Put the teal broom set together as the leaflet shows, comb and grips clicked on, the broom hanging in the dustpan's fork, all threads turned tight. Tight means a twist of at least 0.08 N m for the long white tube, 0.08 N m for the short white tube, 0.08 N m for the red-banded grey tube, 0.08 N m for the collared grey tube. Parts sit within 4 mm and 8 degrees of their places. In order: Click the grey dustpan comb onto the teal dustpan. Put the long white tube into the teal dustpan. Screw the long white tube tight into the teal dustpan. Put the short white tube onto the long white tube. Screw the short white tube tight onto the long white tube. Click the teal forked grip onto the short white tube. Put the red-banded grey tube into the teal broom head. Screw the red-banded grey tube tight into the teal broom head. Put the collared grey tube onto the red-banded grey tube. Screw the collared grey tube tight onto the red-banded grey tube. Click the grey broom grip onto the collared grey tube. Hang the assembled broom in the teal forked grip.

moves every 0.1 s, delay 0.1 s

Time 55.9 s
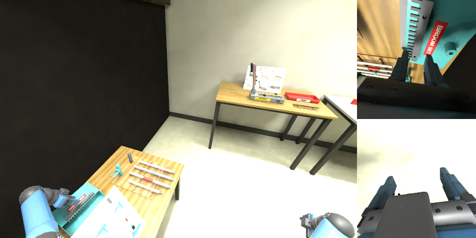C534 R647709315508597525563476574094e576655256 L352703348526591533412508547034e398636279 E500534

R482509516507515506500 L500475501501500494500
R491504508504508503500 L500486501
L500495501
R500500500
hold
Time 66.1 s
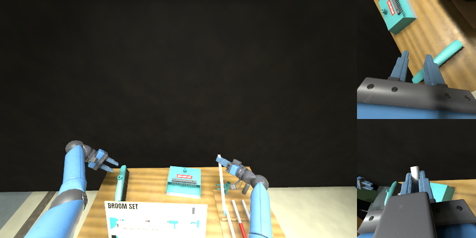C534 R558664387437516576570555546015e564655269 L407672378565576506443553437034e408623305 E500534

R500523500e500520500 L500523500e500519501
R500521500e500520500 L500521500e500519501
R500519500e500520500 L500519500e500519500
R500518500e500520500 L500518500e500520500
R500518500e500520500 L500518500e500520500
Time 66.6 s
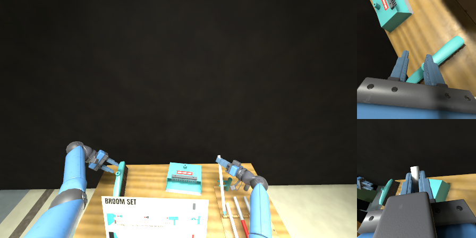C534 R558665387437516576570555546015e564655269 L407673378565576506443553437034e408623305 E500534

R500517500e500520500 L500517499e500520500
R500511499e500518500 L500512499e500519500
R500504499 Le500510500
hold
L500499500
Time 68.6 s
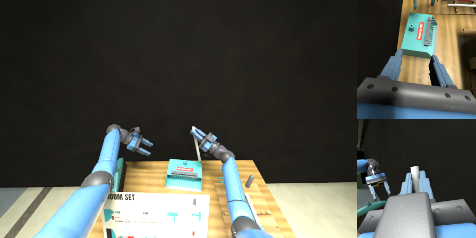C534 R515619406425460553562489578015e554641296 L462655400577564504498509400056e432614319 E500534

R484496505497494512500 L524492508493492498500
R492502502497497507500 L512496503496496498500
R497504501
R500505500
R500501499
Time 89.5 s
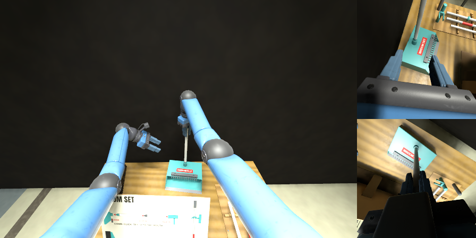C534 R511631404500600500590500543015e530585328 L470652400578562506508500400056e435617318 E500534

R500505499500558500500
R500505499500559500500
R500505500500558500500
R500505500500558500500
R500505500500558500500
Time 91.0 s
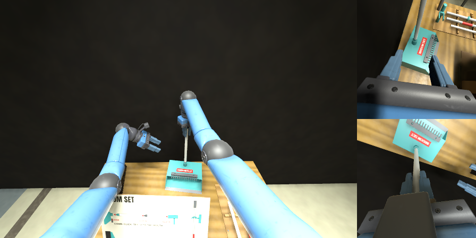C534 R511631404500600500412500453015e531586328 L470652400578562506508500400056e435617318 E500534

hold
R500500500
R500499499500496500500
R500499499500477500500
R500499500500457500500
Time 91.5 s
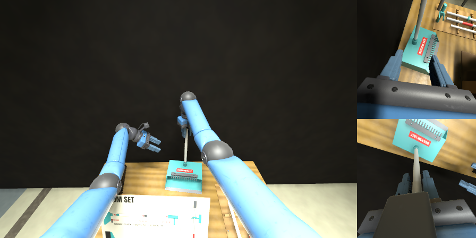C534 R511632404500600500416500446027e530586327 L470652400578562506508499400056e435617317 E500534

R500499500500449500500
R500499500500447500500
R500499500500446500500
R500499500500446500500
R500499499500447500500
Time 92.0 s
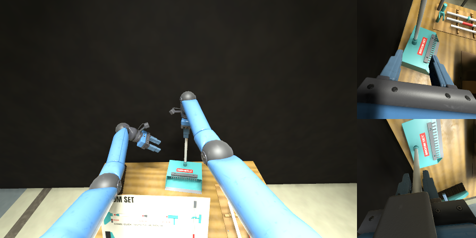C534 R511632404500600500489500401027e530586327 L470652400578562506508499400056e435617317 E500534

R500499499500447500500
R500499500500446500500
R500499500500446500500
R500499499499447500500
R500499499499447500500
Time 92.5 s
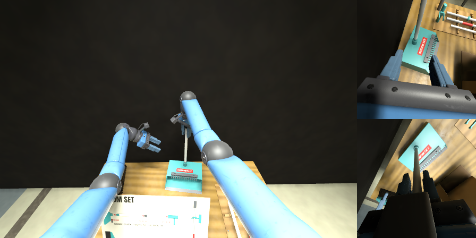C534 R511632404500600500585500448027e530586327 L470652400578562506508499400056e435617317 E500534

R500499500500446500500
R501499500500446500500
R500499500500447500500
R500499500500447500500
R500499499500446500500
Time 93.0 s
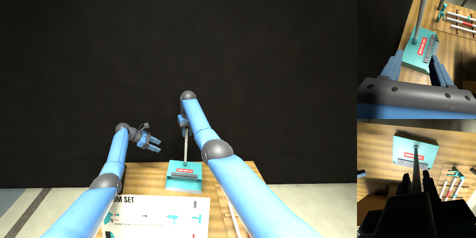C534 R511632404500600500589500546027e530585327 L470652400578562506508499400056e435617317 E500534

R500499499500446500500
R500500500500447500500
R500499500500451500473
R500499500500469500500
hold
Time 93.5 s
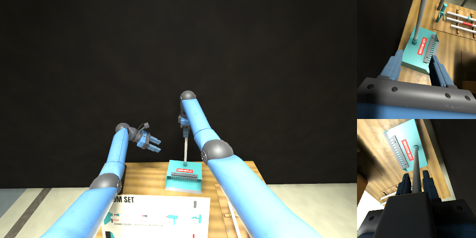C534 R511631404500600500513500599027e530585327 L470652400578562506508499400056e435617317 E500534

hold
hold
R500499499500500500500
hold
hold
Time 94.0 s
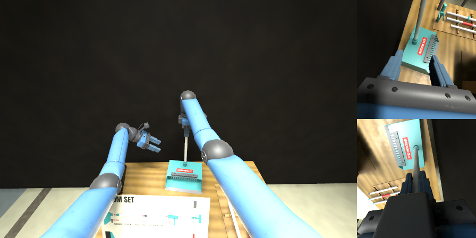C534 R511631404500600500509500600015e530586327 L470652400578562506508499400056e435617317 E500534

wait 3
R500498499
hold
hold
R500501499500523500500
R500503499500546500500
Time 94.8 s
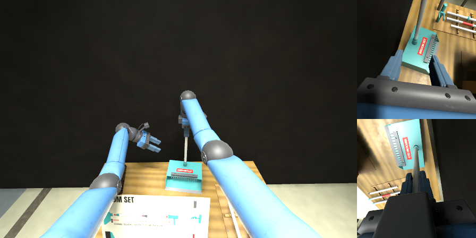C534 R511631403500600500514500599015e530586327 L470652400578562506508499400056e435617317 E500534

R500504500500553500500
R500506500500553500500
R500506500500553500500
R500506500500554500500
R500506500500554500500
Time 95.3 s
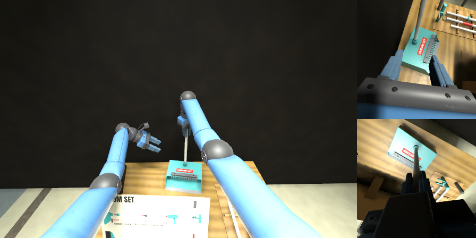C534 R511632404500600500592500540015e530585328 L470652400578562506508500400056e435617318 E500534

R501506500500554500500
R501506500500554500500
R500506500500553499500
R500506500500553499500
R501506500500554500500
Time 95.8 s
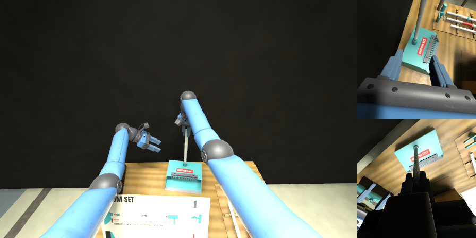C534 R511632404500600500582500442015e530585328 L470652400578562506508500400056e435617318 E500534

R501506499500554499500
R500506499500554499500
R500506500500553499500
R500506500500554499500
R501506499500554499500
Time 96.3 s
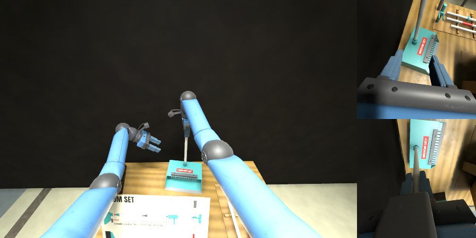C534 R511632404500600500492500400015e530586328 L470652400578562506508500400056e435617318 E500534

R501506499500553499500
R501506500500554499500
R500506500500551499500
R500506500500532500500
hold
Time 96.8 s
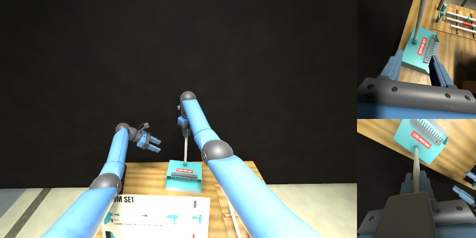C534 R511632404500600500414500449016e530586328 L470652400578562506508500400056e435617318 E500534

hold
hold
R501502499
R501499499500500499540
R500498500500500499540
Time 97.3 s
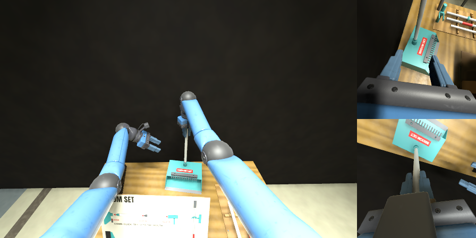C534 R511632404500600500412500452015e531587327 L470652400578562506508499400056e435617317 E500534

R500498500500500500540
R500498499500500500540
R500498499500500499540
R500500499500500499530
hold
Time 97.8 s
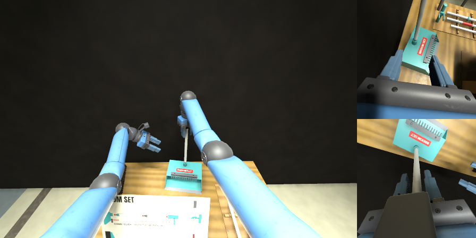C534 R511632404501600500412501452048e530587327 L470652400578562506508499400056e435617317 E500534

hold
R500499500
R500499501502500501500
R500498501505500502500
R500497502508500502500
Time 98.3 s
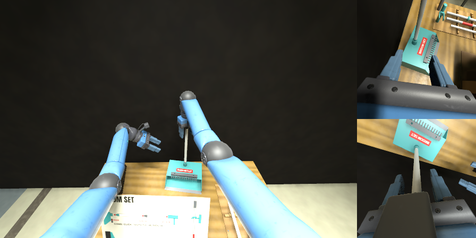C534 R511632404500600501412501452056e530588327 L470652400578562506508499400056e435617317 E500534

R500496502512500503500
R500493499514500504500
R501489496516500504500
R502483491516500504500
R504480485515499504488
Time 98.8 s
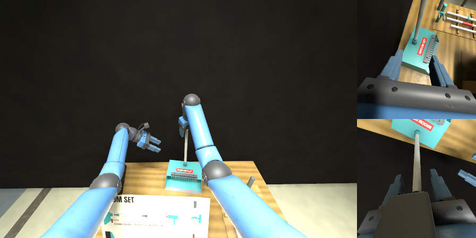C534 R511627403493596528412507454056e533612318 L470652400578562506508499400056e435617317 E500534

R510483483514494505500
R516490483513488505500
R524501483512480504500
R531513483510473501500
R534526480510467494500
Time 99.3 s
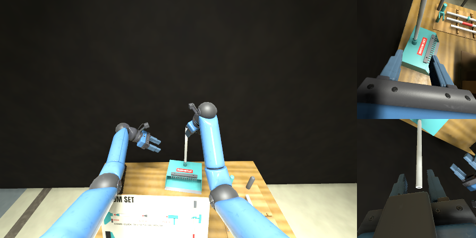C534 R518621395479586547421513441044e541626310 L470652400579562506508499400056e435617317 E500534

R535536475511464488500
R534542471511464481500
R532546468511465475500
R532547467512465474500
R533547467511465474500
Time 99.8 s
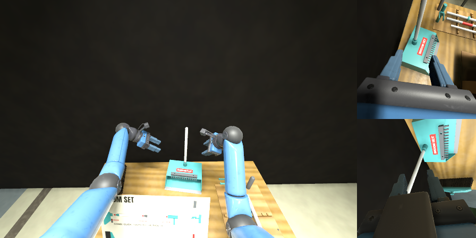C534 R538644378472584546489545411044e554647287 L470652400578562506508499400056e435617317 E500534

R533547467510466474500
R532547466509466475500
R531547465508466475500
R530546463507466474500
R529546461506467474500
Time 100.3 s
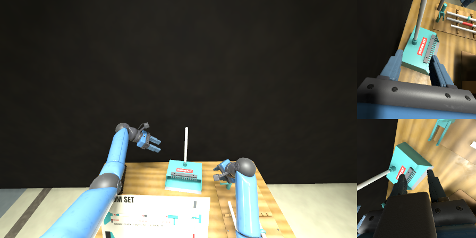C534 R555668361482586547558548434044e556656265 L470652400578562506508499400056e435617317 E500534

R528546461505469474500
R525544463503471475500
R523542466502473477500
R518539475501478482500
R512533485500485487500
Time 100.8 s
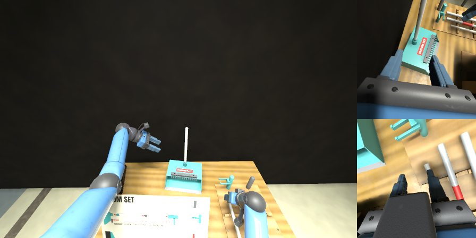C534 R570695339496588547599510490044e551659235 L470652400578562506508499400056e435617317 E500534

R507524495500492492500
R503515501500497496500
R501507502500499499500
R500502501
hold
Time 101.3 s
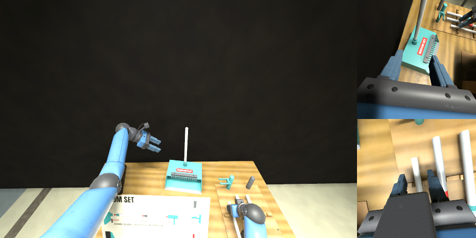C534 R573705338500588547600500501044e551659233 L470652400578562506508499400056e435617317 E500534

hold
R499504502
R499508504
R500512506
R500514508
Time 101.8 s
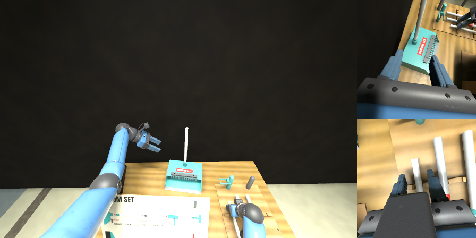C534 R573708339500588547600500501044e551659235 L470652400578562506508499400056e435617317 E500534

R500514508
R500512507
R500509505500499500500
R500506503
R500503501
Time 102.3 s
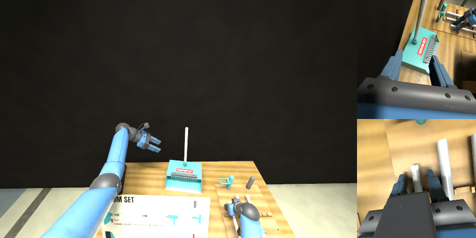C534 R573714343499588547600500502044e552659238 L470652400578562506508499400056e435617317 E500534

hold
hold
R500499500500500500460
R500500500500500500460
R500500500500500500460
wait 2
R500499500500500500469
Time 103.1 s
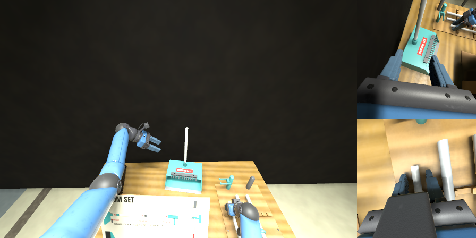C534 R573715343499588547600500502024e552659238 L470652400578562506508499400056e435617317 E500534

hold
R500500500
hold
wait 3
R500493500 L505502501497498500500
R500484500 L510505502494496499500
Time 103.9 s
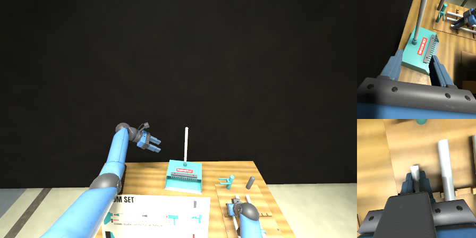C534 R573714343499588547600500502014e552659238 L471652400578562506509499400056e435617318 E500534

R497476503501498500500 L517509503491493498500
R494470507504496501500 L523513504488491498500
R488465515508491501500 L527515505488489498500
R481461522511487501500 L528515505489488498500
R474459529516483502500 L523513503491490498500
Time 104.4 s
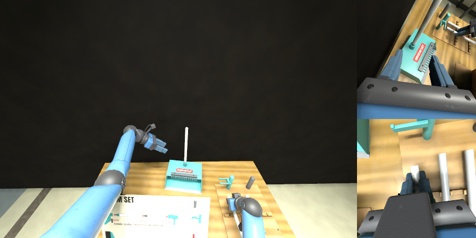C534 R570701347495585553600500509014e552659239 L481658402580560506522481404056e440615319 E500534

R470458533519480502500 L515509502493493499500
R469456535521480501500 L508505501
R468455534523481501500 L502501500499499500500
R468454533524483501500
R469454531523484500500
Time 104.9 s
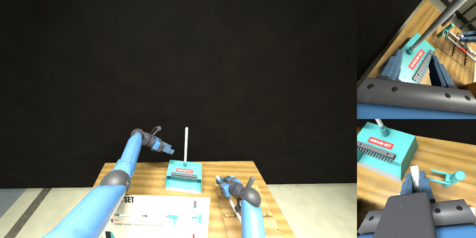C534 R552675366469558575589490545014e554659247 L488662403580560508532470410056e443615319 E500534

R472456528522486500500 L500500500
R475460525521489501500
R481468519516492501500
R487477513511494501500
R493487506506497501500
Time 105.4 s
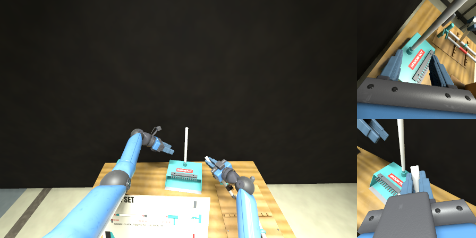C534 R539653379451529582578472556014e555658256 L488662403580560509532470410056e443615319 E500534

hold
hold
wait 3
R500500500
R500501501
hold
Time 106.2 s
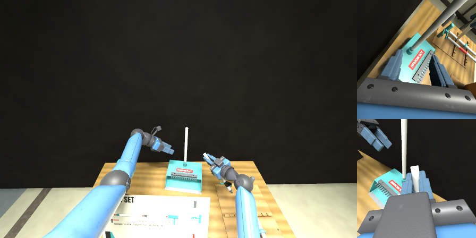C534 R538652381450526583577471556014e555658256 L488662403580560509532470410056e443615319 E500534

hold
hold
R500498499 L500498500
R500494499e500495499 L500494500e500496499
R500489500e500489499 L500489500e500490499
R500484500e500483500 L500484499e500484499
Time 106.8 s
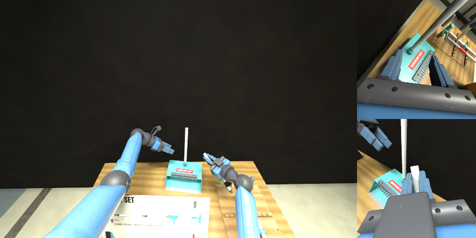C534 R538652381450526583577471556014e555657256 L488662403580560509532470410056e443614319 E500534

R500480500e500480500 L500480499e500482499
R500475499e500480501 L500475500e500482499
R500475499e500481501 L500476500e500483499
R500479500e500481500 L500479499e500483499
R500481500e500480500 L500481499e500482499
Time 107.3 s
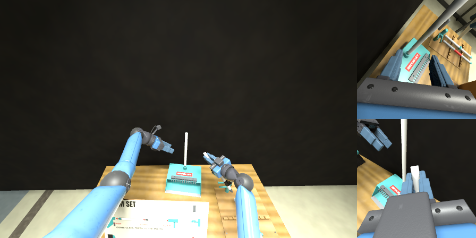C534 R538650381450526583577471556014e555657257 L488660403580560509532470410056e443615319 E500534

R500482500e500480499 L500482500e500480500
R500481500e500480500 L500481500e500480500
R500481500e500480500 L500480500e500481500
R500480500e500481500 L500480500e500481499
R500480500e500481499 L500481500e500482500
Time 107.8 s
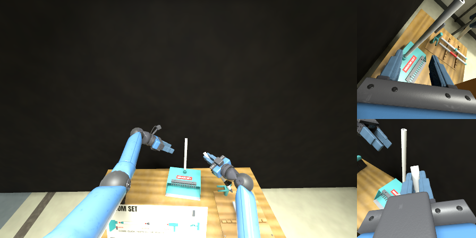C534 R538650381450526583577471556014e555658257 L488660403580560509532470410056e443616319 E500534

R500481500e500481499 L500482500e500482500
R500483499e500481499 L500482500e500482500
R500482499e500481499 L500481500e500482499
R500480500e500481500 L500480499e500482499
R500480500e500480500 L500481499e500481499
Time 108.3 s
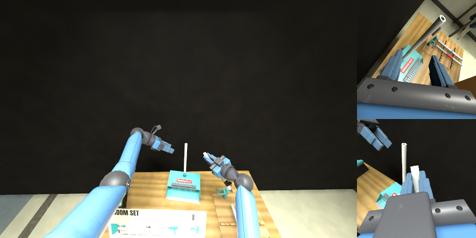C534 R538650381450526583577471556014e555657257 L488660403580560509532470410056e443615319 E500534

R500480500e500480499 L500481500e500480500
R500481500e500480499 L500481500e500480500
R500480500e500480499 L500480500e500481500
R500481499e500480499 L500480500e500481500
R500483499e500481498 L500483500e500480500
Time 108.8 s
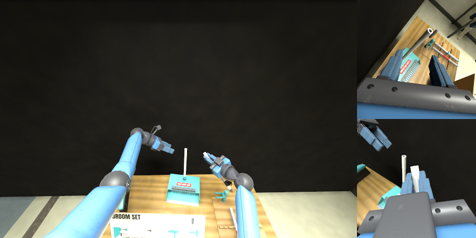C534 R538650381450526583577471556014e555657256 L488660403580560509532470410056e443615319 E500534

R500488500e500482498 L500488500e500481501
R500494500e500490499 L500494500e500489500
Re500497499 Le500498499
hold
hold
